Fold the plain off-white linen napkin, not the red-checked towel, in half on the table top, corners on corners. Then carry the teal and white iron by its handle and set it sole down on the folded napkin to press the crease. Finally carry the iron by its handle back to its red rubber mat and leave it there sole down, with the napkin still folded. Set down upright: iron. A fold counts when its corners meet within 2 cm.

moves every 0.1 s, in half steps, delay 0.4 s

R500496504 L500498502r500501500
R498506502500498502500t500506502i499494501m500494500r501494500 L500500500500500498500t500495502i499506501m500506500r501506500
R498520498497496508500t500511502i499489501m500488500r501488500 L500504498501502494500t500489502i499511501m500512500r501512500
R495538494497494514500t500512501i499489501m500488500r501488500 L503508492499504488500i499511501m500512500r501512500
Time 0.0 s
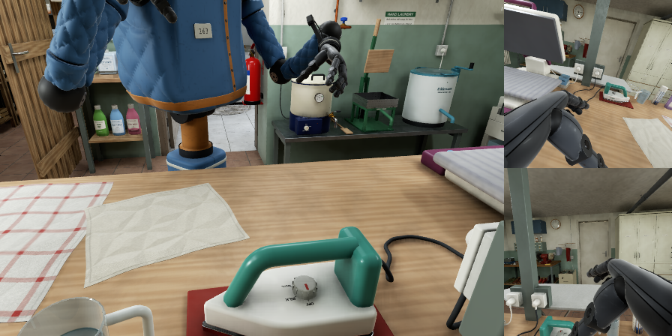C525 R464495383568566468493463407096t517487622i529606624m506607625r482607621e392538435 L542541477440567457443501582096t517513622i529394624m506393625r482393621e527549579

R495556492496492518500t500512500i499488500m500488500r501489500 L505512488500504482500t500489500i499512500m500512500r501512500
R493574489496488524500t500510500i499488500m500488500r501488500 L505518482500506478500t500490500i499510500m500511500r501510500
R491586489495486530500t500511500i499490500m500489500r501489500 L508524479500508474500t500491500i500504500m500505500r500505500
R489592491495486530500t500510500i500496500m500497500r501494500 L508526479500508472500t500496500i500503500m500504500r500503500
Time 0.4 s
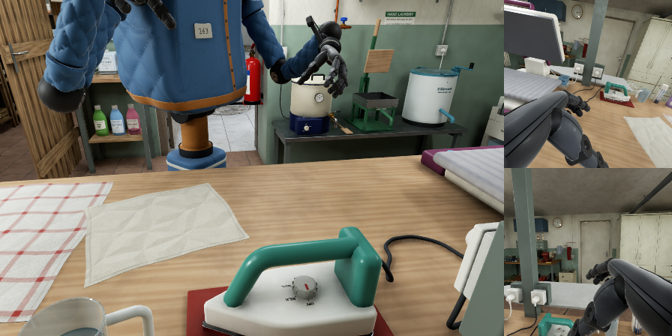C525 R463498382566568469496462408086t517495624i528597625m506598625r483598621e391539436 L542542477441569457444503583086t517505624i528403625m506402625r483402621e528549579

R486592499495486530500t500501500i500499500m500499500r500499500 L508526479500508472500t500498500i500502500m500501500
R485592509495486530500t500502500i500498500m500498500r500499500e457496536 L508526477501508470500t500490500i499507500m500504500
R482590519496486528500t501513498i499491499m500494499e457494538 L510526477499508470500t500498500i500501500m500501500r500501500
R480588528496488526500t500501500i500499500m500498500 L508526477499508470500t500490500i500505500m500503500
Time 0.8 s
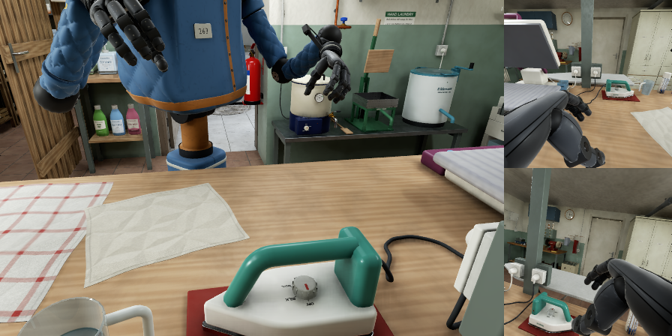C525 R461516380554579472512460409059t517509624i527584625m506584625r484584621e383541444 L544547472452579461449512585064t517494624i527413625m506413625r484413621e529548577

R477586536496488526500 L508528479501508470500t500504500i500497500m500499500
R474582542496488524500 L508528479500508472500
R474580548496488522500 L508528477500508472500
R474578552496490522500 L508526477501508470500
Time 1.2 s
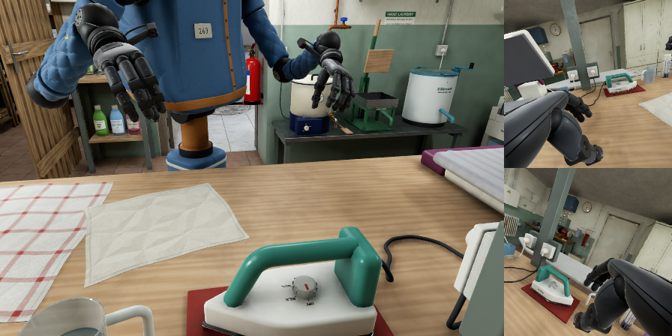C525 R457538382539589474531461413046t518517623i526578624m506581624r484583621e374541453 L547554466469588463459522588056t517488624i527417625m506415625r484414621e530547574

R476578552496490522500 L508526479499508470500
R478572546496490520500 L508524481498508474500e516488495
R479564540498492518500 L505520484500506480500e520486496
R483548533499494514500 L505514490501504484500
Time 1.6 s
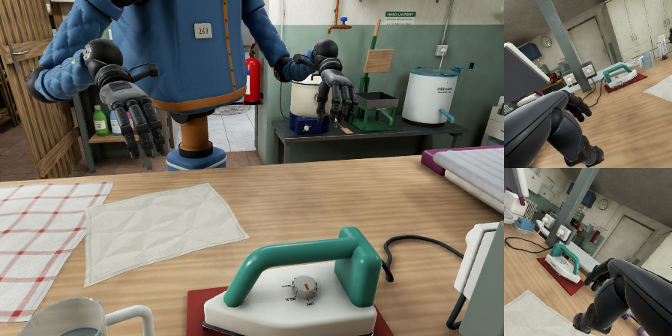C525 R451557391525593474545465418053t517512624i527582625m506582625r484583621e366540464 L549561461487593466471529591060t517491624i527415625m506415625r484414621e531546571

R488532523499496510500 L502510494501504488500
R493516513 L500504496499502494500
R497504508500498502500
R500498504
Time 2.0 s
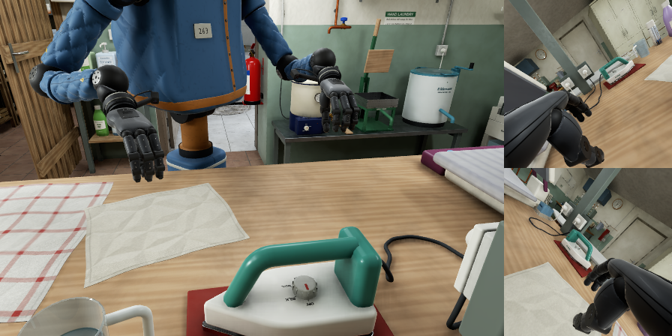C525 R446571399514595473554470421054t517512624i527582625m506582625r484583621e362539475 L552566457501594466481533592060t517491624i527415625m506414625r484414621e533544570

hold
hold
hold
L500496504
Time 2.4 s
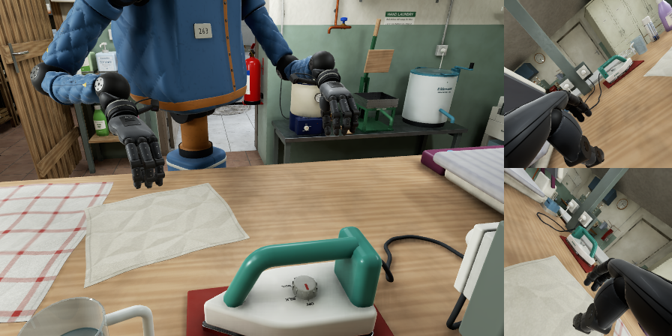C525 R444576402510596473557472423054t517512624i527582625m506582625r484583621e361539478 L552568455506594466484534593060t517491624i527415625m506414625r484414621e533544569

R500494502 L499494506
hold
R498494504
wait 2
R504506498504500500500t500496500i500504500m500504500r500503500
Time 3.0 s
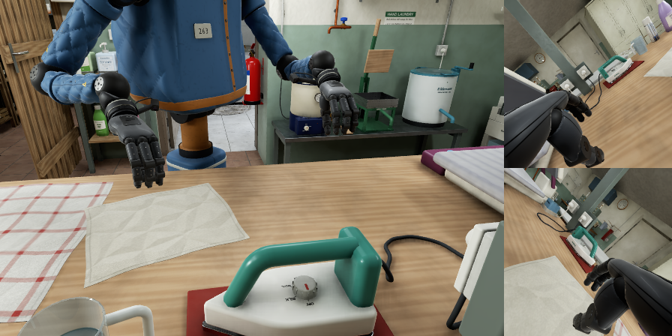C525 R445576402510596473557472423054t517512624i527582625m506582625r484583621e361539478 L552567456506594466484534593060t517491624i527415625m506414625r484414621e533544569

R508514495508500503500
R511524489514500505500m500503500
R515532483518500505500e515502445
R520542480521500508500
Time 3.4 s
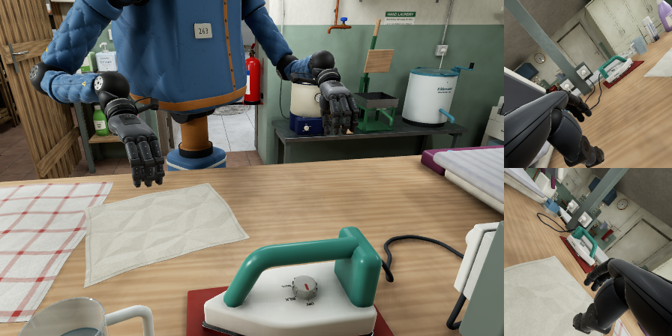C525 R444576402510596473557473423054t517512624i527582625m506582625r484583621e361539478 L552567456506594466484534593060t517491624i527415625m506414625r484414621e533544569

R520548478525500508500
R518548481522500506500
R513544489514498505500
R506536497508498503500
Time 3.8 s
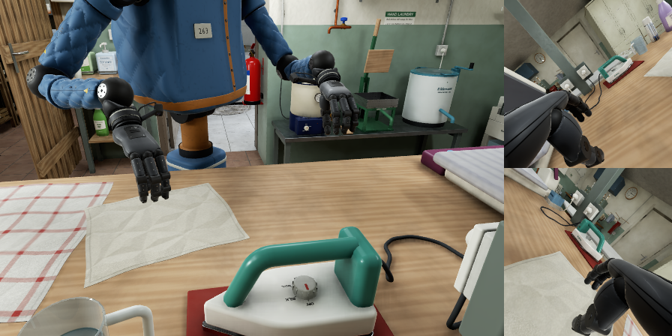C525 R448583399506599484558484420061t517508624i527586625m506586625r484585621e364540470 L552567456506594466484534593060t517491624i527415625m506414625r484414621e533544569

R502524500502500500500
R500510502
R500500504
hold
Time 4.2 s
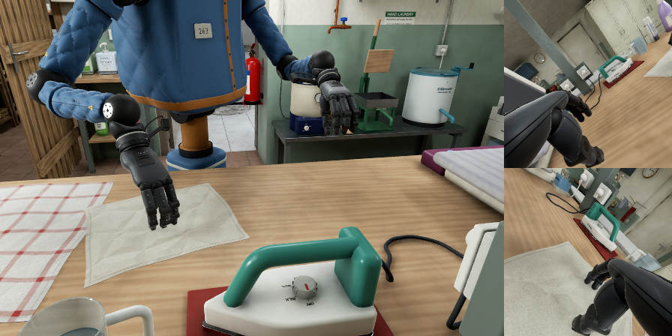C525 R451594396501600498559498420061t517508624i527586625m506586625r484585621e370541459 L552567455506594466484534593060t517491624i527415625m506414625r484414621e533544569

hold
hold
R500500502
R500502502
R500502502
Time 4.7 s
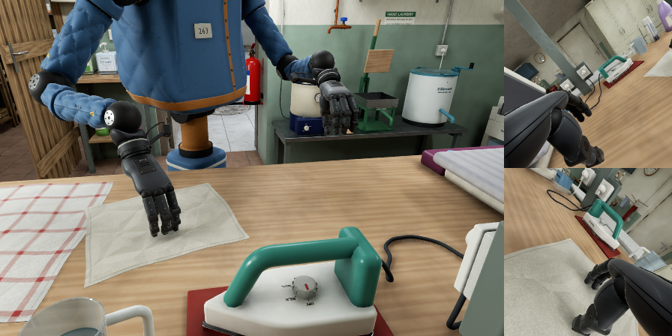C525 R451596396501600499559498419061t517508624i527586625m506586625r484585621e371542459 L552567456506594466484534593060t517491624i527415625m506414625r484414621e533544569

R500504504
hold
R498504504
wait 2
R503504506
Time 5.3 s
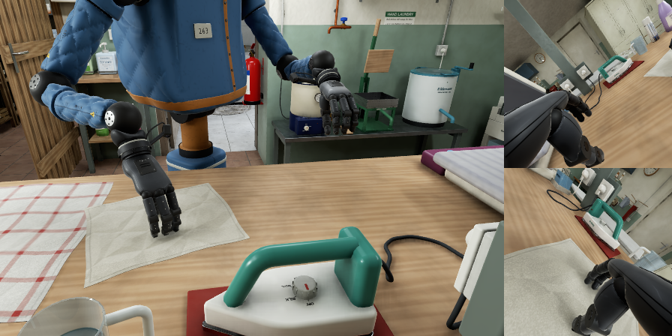C525 R451597396501600499559499419062t516507624i527586625m506586625r484585621e372542459 L552567456506594466484534593060t517491624i527415625m506414625r484414621e533544569

R511504513500502500500
R522504522500506500500t502502500
R534502531498508498500
R545502538498508498500
R554502545500508500500t503501500
R560502547500510500500
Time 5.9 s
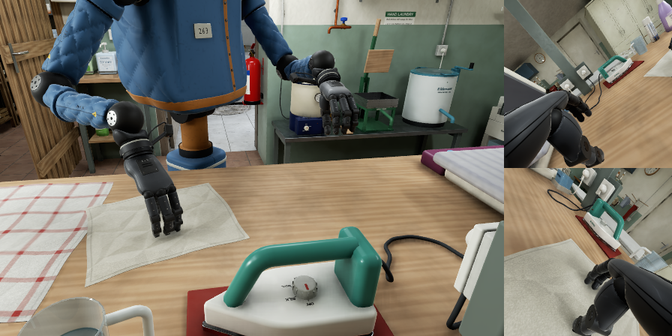C525 R452597396500600499559499419062t515507624i527586625m506586625r484585621e373543459 L552567456506594466484534593060t517491624i527415625m506414625r484414621e533544569

R562502549498512498500t503501500
R562502549500512498500t503501500
R562502549500510500500
R560502549498510500500t502500500
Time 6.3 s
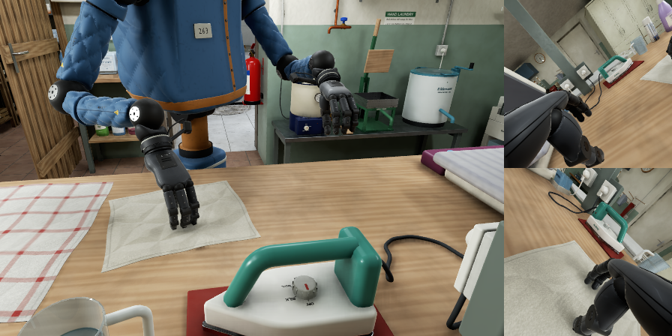C525 R461597403500600499554499416061t516508623i527586625m506586625r484585621e381549464 L552567456506594466484534593060t517491624i527415625m506414625r484414621e533544569

R560502549500512500500
R560502547500512500500
R560502547498510498500
R554502545500510498500t501499500
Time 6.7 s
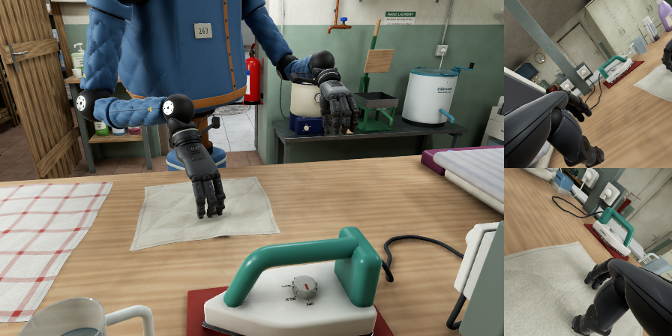C525 R473597412501600499548499412060t517509623i527586625m506586625r484585621e394555472 L552567456506594466484534593060t517491624i527415625m506414625r484414621e533544569

R547502538500508500500
R536502529498506500500
R526502522500504500500t500499501
R515502515500504500500
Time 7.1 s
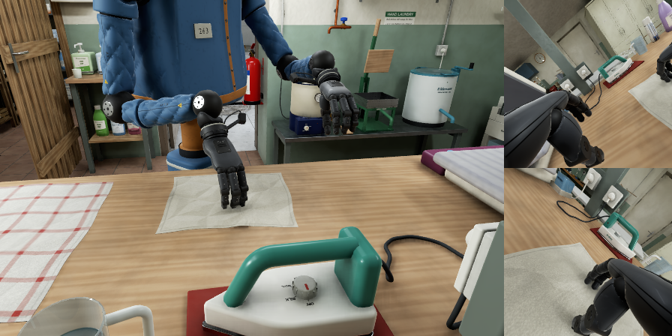C525 R488597423500600499540498408061t517509623i527586625m506586625r484585621e407559479 L552567456506594466484534593060t517491624i527415625m506414625r484414621e533544569

hold
hold
Rt501500500
hold
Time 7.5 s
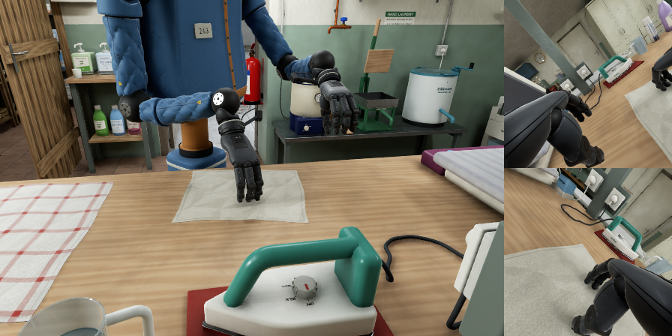C525 R496597429500600499536499407061t517508623i527586625m506586625r484585621e415559484 L552567456506594466484534593060t517491624i527415625m506414625r484414621e533544569

R500504504500498500500
R499502508500494500500
R501502512498490498500t502500500
R501502514498486498500
R501504516500482500500
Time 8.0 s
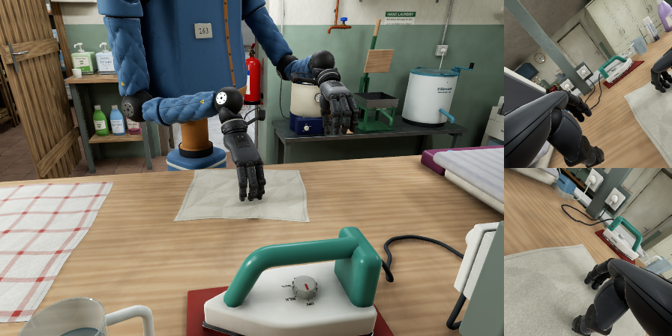C525 R497597430500600499535499406061t516508624i527586625m506586625r484585621e416559484 L552567456506594466484534593060t517491624i527415625m506414625r484414621e533544569

R503504516500482500500
R501504516500484500500t501498500
R499504512498488500500
R499504508498492500500t501497500
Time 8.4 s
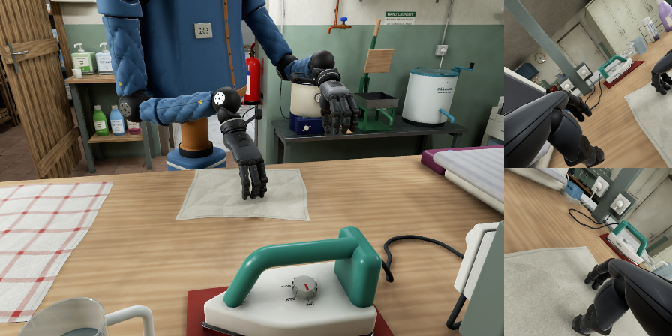C525 R498597432501600499543498410060t517509624i527586625m506586625r484585621e414559484 L552567456506594466484534593060t517491624i527415625m506414625r484414621e533544569

R498504506
R498504504500500500500t500496500
hold
hold
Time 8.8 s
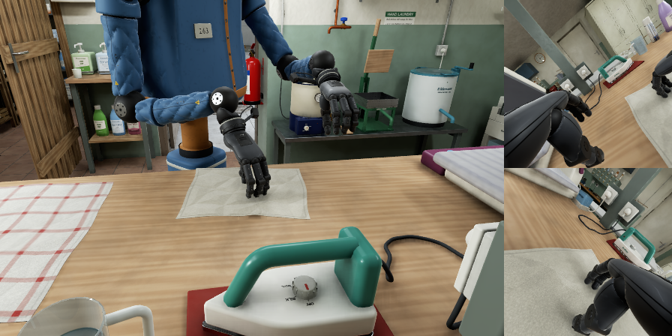C525 R499597434501600499552498415060t517510624i527586625m506586625r484585621e412559482 L552567456506594466484534593060t517491624i527415625m506414625r484414621e533544569

R496488504t500491500i500505500m500505500r499506500e493500485 L490502495502502500500t500506500i501495500m500495500r500495500
R494474503t500490500e489498469 L481510488506502499500
R486464501498508500500t500495500e487496467 L472516480510504499500
R474462500500516500500t500501500e484496473 L464522471512506501500m500498500
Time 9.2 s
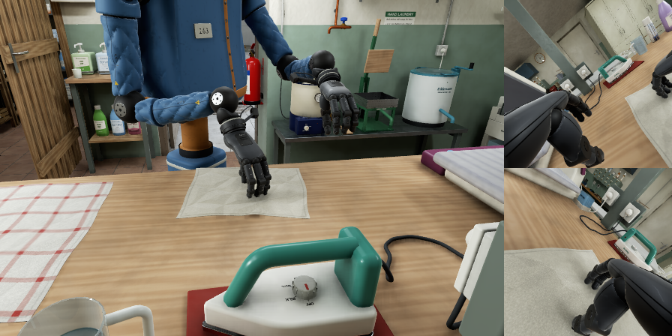C525 R499597434501600499553499415061t517508623i527586625m506586625r484585621e411559482 L552567456506594466484534593060t517491624i527415625m506414625r484414621e533544569

R462476501500522500500e477496482 L455530466514508501500
R452492502500526500500e471496490 L451532464516508501500
R448498502500530500500e471496492 L449534462516508501500
R450498500502530500500e474496494 L449534460516510499500
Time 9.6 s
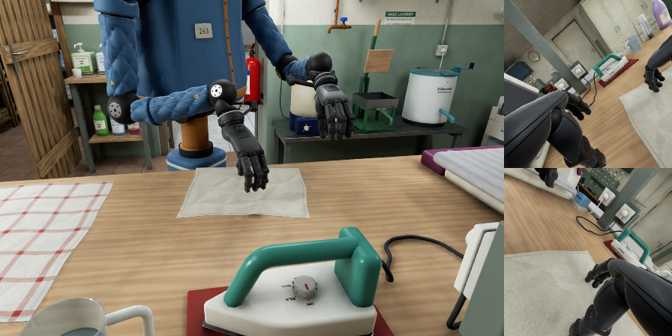C525 R496591434501600498549498413074t517500624i528590625m506591625r483591621e409559477 L548571452505596471486529595071t517497624i528410625m506410625r484409621e532543566

R450500500502530500500e477498506 L447534461516510499500e489470439
R450500500500530500500 L447534461516508501500e499460438
R450498502500530500500 L453536464514508501500e497454436
R452500502500528502500 L459536468514508501500e487456437
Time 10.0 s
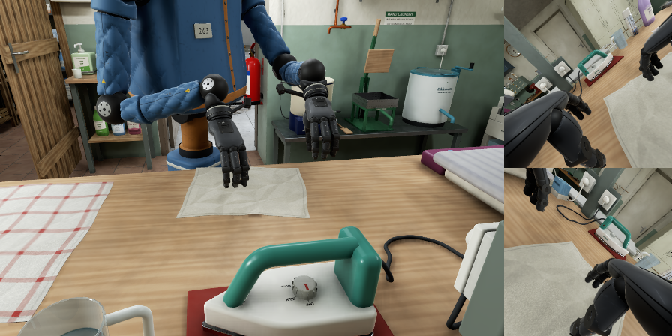C525 R488590434501600498533498406072t517502624i528590625m506591625r483591621e403558474 L539578445502598481491519598071t517497624i528410625m506409625r483409621e528541554

R464514503500522502500 L470538479510504501500e482464448
R476530502500514500500e486498503 L481540488504502500500e483476464
R488532501500506500500e489498493 L492532495502502500500e488486479
R496526502e496500496 L498522502e491494487
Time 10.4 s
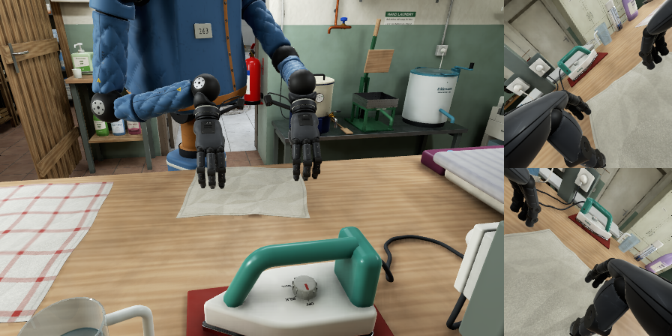C525 R475590433501600499508499400072t517502624i528590625m506591625r483591621e398557477 L526587435501600495499505600071t517497624i528410625m506409625r483409621e527533540

R500514504 L500508502e496496496
Le498498500
L500498504
Rt499500500
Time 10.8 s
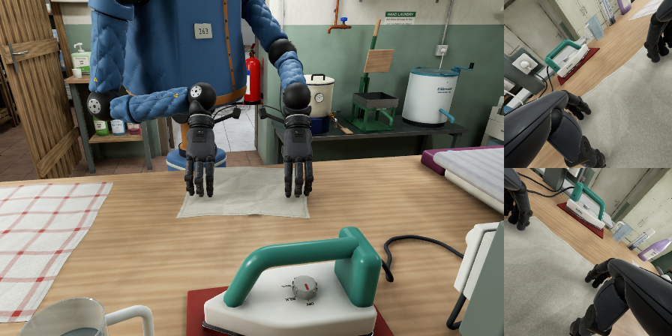C525 R471596433500600500499500400072t517502624i528590625m506591625r483591621e395557479 L523596432500600500501500600071t517497624i528410625m506409625r483409621e523528532

hold
L498500504
L498504502
L500506502
L500504504500500500500t500498500i500501500m500501500r500504500
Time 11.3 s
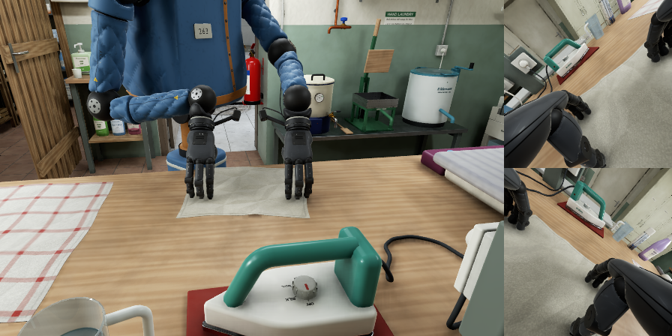C525 R471597433500600499499499400072t517502624i528590625m506591624r483591621e395557479 L523597432500600500501500600072t517497624i528410625m506409625r483409621e523527531

Lt500493500i500503500m500501500r500505500
Rm500500501 Lt500489500i500505500m500503500
Lt500490500r500503500
Rt499501500 Lt500493500i500503500m500503500r500504500
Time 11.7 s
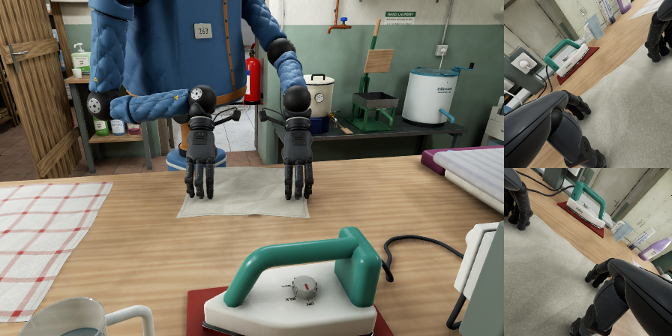C525 R471597433500600499499499400072t517502624i528590625m506591624r483591621e395557479 L523597432501600499501501600072t517498624i528410625m506410624r483409621e522527531

Li500502500m500503500r500505500
Rt500503500i500498500m500497500r500498500 Lt501494500i500504500m500504500
R500500502t500505500i500496500m500495500r500495500 Lt501483499i499510500m500507500r500503500
Lt502470495i499517498m500510499r500502500
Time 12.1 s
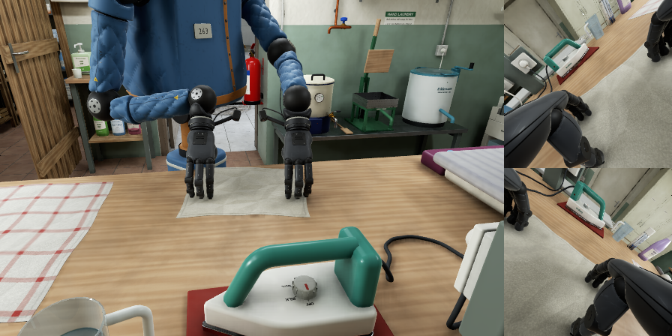C525 R471597433500600499499499400072t517502624i528590625m506591625r483591621e395557479 L523597432501600499501501600064t516493624i527414625m506412624r484415621e522527531

Rt500505500i500496500m500495500r500495500 Lt503464492i498520497m500513498r500504500
R500502504t500505500i500496500m500495500r500495500 Lt503471491i498519496m500514498r501509500
Rt500505500i500496500m500495500r500495500 Lt502482493i499516496m500514498r501512500
Rt500505500i500496500m500495500r500495500 L500502504t501489497i499513497m500512499r501512500
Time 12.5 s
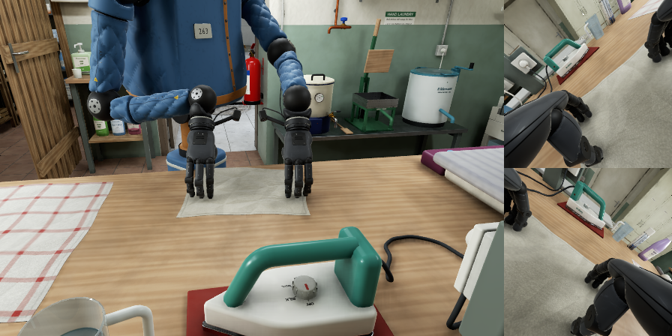C525 R471597433500600499499499400066t517505624i527588625m506589625r484588621e395557479 L523597432500600499501501600050t517485623i527420625m506417624r484419621e522527531

R498500504t500505500i500495500m500495500r500495500 L500502504t500491497i499511497m500509499r501509500
Rt500505500i500495500m500495500r500495500 Lt501490497i499512497m500508499r501507500
Rt500505500i500495500m500495500r500495500 L500504504t501488495i499514496m500509498r501506500
R500502502t500505500i500495500m500495500r500495500 L500506504t501487495m500509498
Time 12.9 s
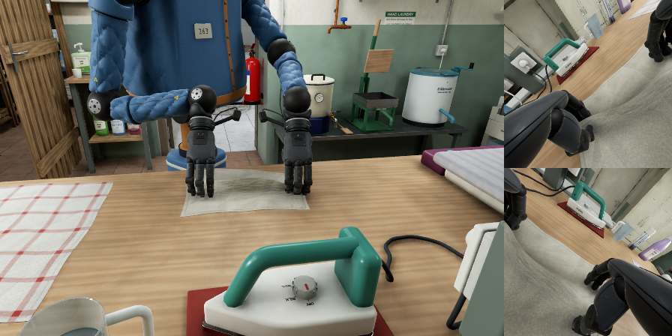C525 R471597433500600499499499400059t516508623i527583625m506584624r484582621e395557479 L523597432500600499501501600001t520454616i525439622m506434622r485430621e522527531

Rt500505500i500495500m500495500r500495500 Lt501486494i499516494m500510497r500504500
Ri499494500m500495500r500495500 L499506506m500510497
R500500502t501505500i499494500m500495500r500495500 Lt501485493i499517493m500511496r500503500
Rt501505500i499494500m500495500r500495500 L499504506t501484493
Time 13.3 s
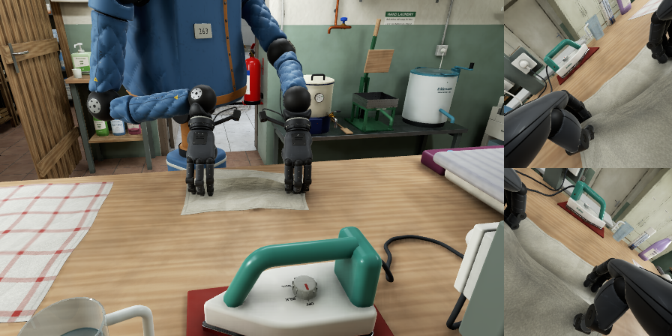C525 R471597434500600499499499400049t516512623i526578625m506578624r485576621e395557479 L523597432500600499501501600000t520454617i525440623m506437624r486439621e522527531

Rt500505500i499494500m500495500r500495500 Li499518493
Rt500505500i499494500m500495500r500495500 Lr500501500
Rt500505500i499493499m500495500r500495500 Lm500511496
Rt500505500i499493499m500495500r500494500 Lt501484492r500501500
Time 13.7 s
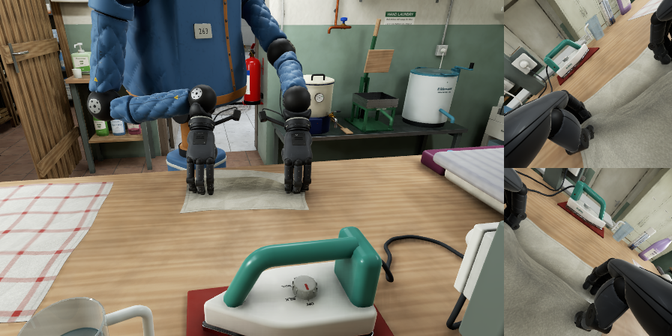C525 R471597433500600499499499400039t517516624i526572625m506572624r485570621e395557479 L523597432500600499501501600000t520454618i525439624m506438624r487443621e522527531

R498502502t500505500i499494500m500495500r500494500 Li498519493
Rt500506500i500496500m500495500r501494500 L501504506t501483492r500501500
Rt500506500i500495500m500495500r501494500
R498500502t500507500i499495500m500495500r501494500 L502504504i498520492m500511495r500502500
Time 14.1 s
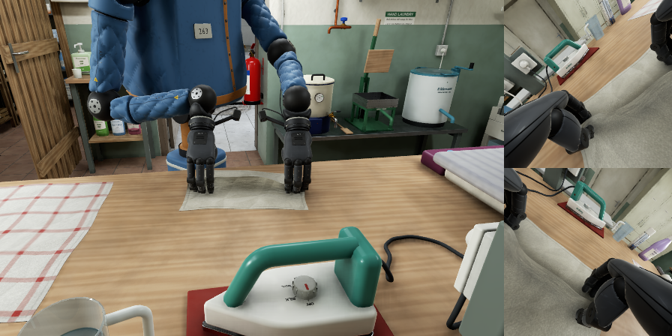C525 R471597434500600499499499400028t517521624i525564625m506566624r486564621e395557479 L523597432500600499501501600000t520453618i525439624m506439624r487444621e522527531

Rt500507500i500495500m500495500r501494500 Lt501482491
Rt500507500i499495500m500495500r501494500 L502502504
Rt500507500i499494500m500495500r501494499
Rt500508499i499494499m500495500
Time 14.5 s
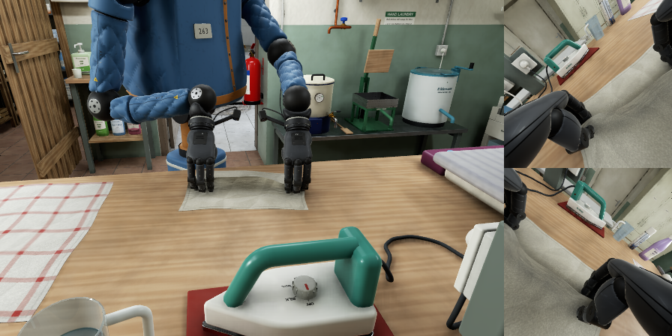C525 R471597434500600500499500400017t516525624i524558625m506560624r487556621e395557479 L523597432500600499501501600000t519454618i525439624m506439625r487444621e523527531

Rt501508500i500494499m500495500 Lm500512495
R500500502t501508499m500495500
Rt501510498i500496499m500498499
Rt503523491i499487494m500493496 Li498521492
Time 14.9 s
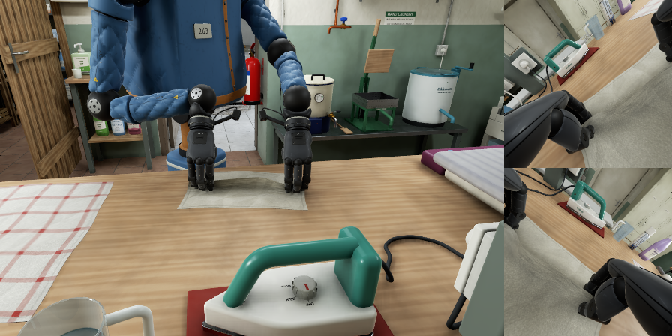C525 R471597434500600500499500400004t516532624i524552625m506553625r487549621e395557479 L523597432500600499501501600000t519454618i525439625m506439625r487446621e523527531

Rt505535484i498479490m500490494
Rt506537482i498478489m500489494 Lt501481491r500501499
R500498502 Lm500512495
Rt506535482 Lt502480490i498521491
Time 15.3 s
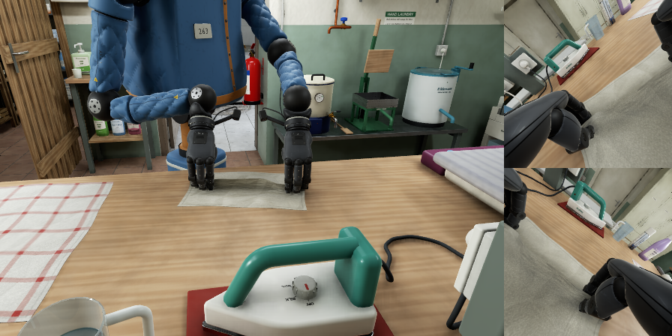C525 R471597434500600500499500400000t516535624i524550625m506551625r487547621e395557479 L523597432500600499501501600000t519454619i525439625m506440625r487446621e523527531

Lr500501500
Li498522491
R500496500 L500502504
R498482498 L500488502
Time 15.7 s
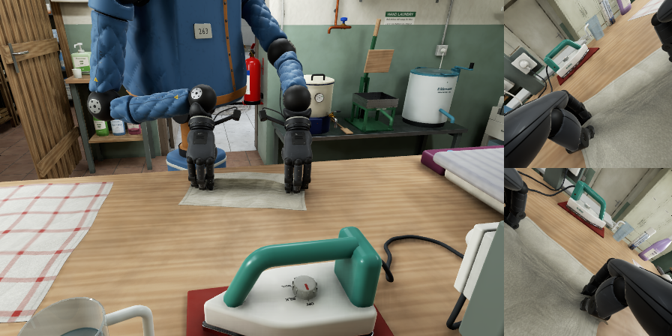C525 R471597434500600500499500400000t516537624i524550625m506550625r487547621e395557479 L523597432500600499501501600000t519454619i525439625m506440625r487447621e523527531

R499464494 L500468498m500512494e520482498
R499442488496502500500 L501442488496500500500t502479490e535464493
R498426478492502501500 L500424476492500499500e535454489
R497422460482500500500 L498422458484500501500e524450478
R497428442474500500500 L497428442476500502500t502479489i498523490m500512494r500501500e506456472
R497438436472500502500 L497438436472500502500e486472473
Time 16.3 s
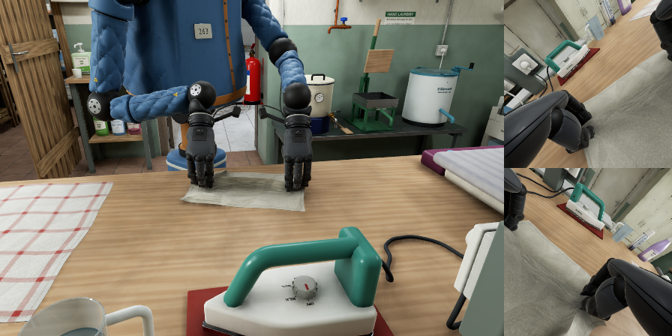C525 R471593433500600500499500400000t516538624i524550625m506550625r487547621e395557479 L523594432500600499501501600000t519454619i525440625m506441625r487448621e525526531

R497450440474500502500 L497448442474500500500m500513494e476482474
R498462456478500500500 L498462458480500500500e480484478
R498474472486500501500 L500474472484500501500e487484483
R501486488492500499500 L501486488e491488491
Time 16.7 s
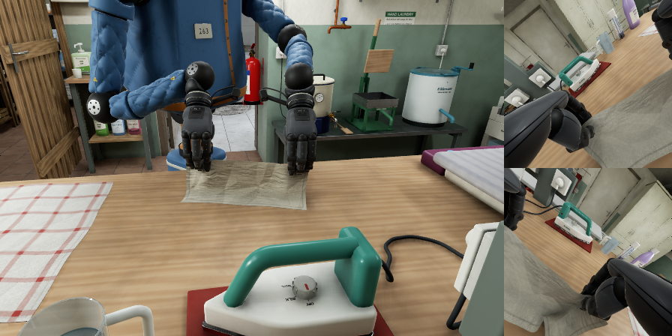C525 R470577423500599487498487401000t516538624i524550625m506550625r487547621e397556472 L523578422500599488501512599000t519454620i525439625m506441625r487448621e530516527

L500492500
hold
hold
hold
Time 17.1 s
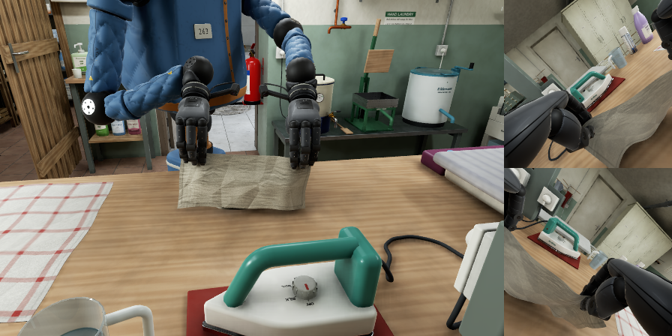C525 R470569412499596472499472404000t515538624i524550625m506550625r487547621e398555465 L523570411500596472501528596000t519454620i525439625m506441625r487449621e526512522

hold
hold
R498498504
hold
